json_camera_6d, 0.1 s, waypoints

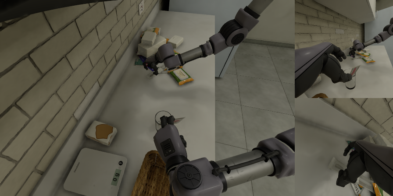R 24 -172 978, 2 64 77, -64 -59 50, 30, tips 16 15 109, 24 78 110, 5 43 74, -11 40 66, -27 38 60. L 97 107 511, 28 -6 96, 52 85 -10, 52, tips 15 -13 125, 24 -80 125, 5 -81 126, -11 -40 66, -27 -38 59. Base. Camera 1587, -2 -63 -77
{"right": {"position": [0.024, -0.172, 0.978], "rotation": [-0.769, 0.503, -0.395, -0.639, -0.586, 0.498], "gripper": 0.030, "thumb": [0.016, 0.015, 0.109], "index": [0.024, 0.078, 0.110], "middle": [0.005, 0.043, 0.074], "ring": [-0.011, 0.040, 0.066], "little": [-0.027, 0.038, 0.060]}, "left": {"position": [0.097, 0.107, 0.511], "rotation": [0.810, -0.521, -0.271, 0.515, 0.851, -0.097], "gripper": 0.052, "thumb": [0.015, -0.013, 0.125], "index": [0.024, -0.080, 0.125], "middle": [0.005, -0.081, 0.126], "ring": [-0.011, -0.040, 0.066], "little": [-0.027, -0.038, 0.059]}, "base": [0.000, 0.000, 0.000]}

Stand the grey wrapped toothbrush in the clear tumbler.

{"right": {"position": [0.023, -0.172, 0.978], "rotation": [-0.769, 0.503, -0.395, -0.639, -0.586, 0.498], "gripper": 0.030, "thumb": [0.016, 0.015, 0.108], "index": [0.023, 0.078, 0.110], "middle": [0.005, 0.043, 0.074], "ring": [-0.011, 0.040, 0.066], "little": [-0.027, 0.038, 0.059]}, "left": {"position": [0.102, 0.140, 0.461], "rotation": [0.807, -0.523, -0.272, 0.516, 0.850, -0.104], "gripper": 0.052, "thumb": [0.015, -0.013, 0.125], "index": [0.024, -0.080, 0.125], "middle": [0.005, -0.080, 0.126], "ring": [-0.012, -0.041, 0.065], "little": [-0.027, -0.038, 0.059]}, "base": [0.000, 0.000, 0.001]}
